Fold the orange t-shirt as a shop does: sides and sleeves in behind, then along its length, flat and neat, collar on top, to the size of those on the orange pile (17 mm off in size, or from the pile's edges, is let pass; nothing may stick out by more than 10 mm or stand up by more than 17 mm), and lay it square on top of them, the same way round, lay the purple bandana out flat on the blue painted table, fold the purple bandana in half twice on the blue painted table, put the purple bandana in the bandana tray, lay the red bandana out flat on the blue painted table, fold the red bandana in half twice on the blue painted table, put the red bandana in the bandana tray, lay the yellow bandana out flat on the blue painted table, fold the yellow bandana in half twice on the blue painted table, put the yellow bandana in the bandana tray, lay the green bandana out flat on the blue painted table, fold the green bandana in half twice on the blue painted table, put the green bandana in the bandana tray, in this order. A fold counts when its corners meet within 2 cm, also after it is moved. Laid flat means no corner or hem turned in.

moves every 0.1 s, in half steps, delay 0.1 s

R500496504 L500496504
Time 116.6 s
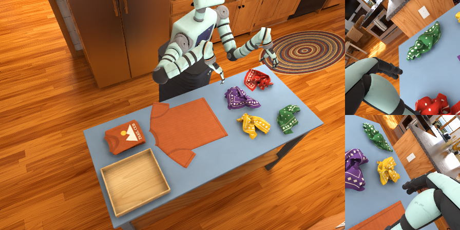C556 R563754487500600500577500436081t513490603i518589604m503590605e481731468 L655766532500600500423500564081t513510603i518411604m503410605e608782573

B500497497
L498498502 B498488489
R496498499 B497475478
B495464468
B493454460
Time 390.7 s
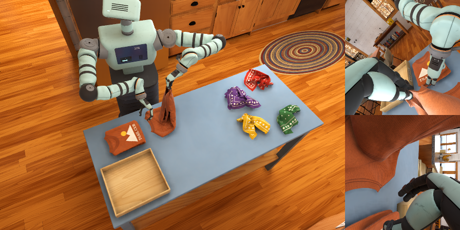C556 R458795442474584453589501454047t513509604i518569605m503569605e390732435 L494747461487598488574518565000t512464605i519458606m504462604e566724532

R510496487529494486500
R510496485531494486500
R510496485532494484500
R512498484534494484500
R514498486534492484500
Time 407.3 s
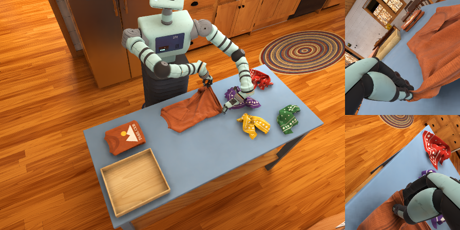C556 R557803514490598482590517540000t514537602i518548605m503547604e483729476 L584808462476596484579529554000t512464605i519458606m505461605e608766551

R507512509492486503500 L510522503492506513500
R505510507490486503500e514520514 L508516503493504509500t502477490
R503508506491486505500e510526513 L504508501495504505500i496516493m500507497
R500504504489484505500e510518513 L500502500498502502500t503476491
R500502500486482502500 Lt503476490
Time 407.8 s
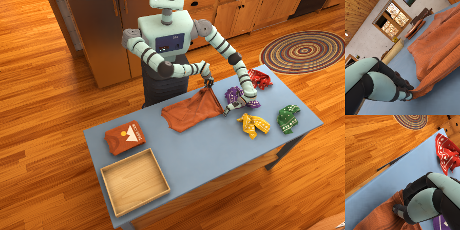C556 R560807515488596473584525549000t514537602i518548605m503547604e487733481 L587814463465591479578541547000t512464605i519458606m503462605e604771550

R502502498484478502500e509512511
R503502494480476502500e507520511 Lt503475490
R505502489476474501500 L498496500
R504502485476472501500t501511495
R506502483476470503500
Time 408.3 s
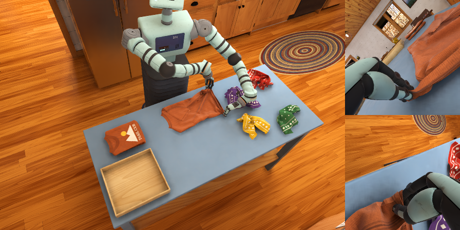C556 R562809513493589455572536560000t514537602i518548605m503547604e490736484 L587814463464591479578542547000t512464605i519458605m502462605e604771549

R508502483476470503500e510508513
R508500481476472503500e503522510
R506500481476474503500e501520508
R504500483478476501500
R504500485482478500500
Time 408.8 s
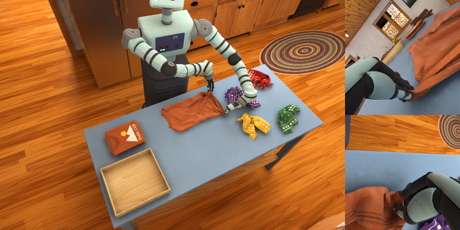C556 R565810507505577436553552567000t514537602i518548605m503547604e492738487 L587814462464591479578542547000t511464605i519458605m502462605e604771549

R504500485484482502500
R503500490490488501500
R501498494494492501500e498512502
hold
hold
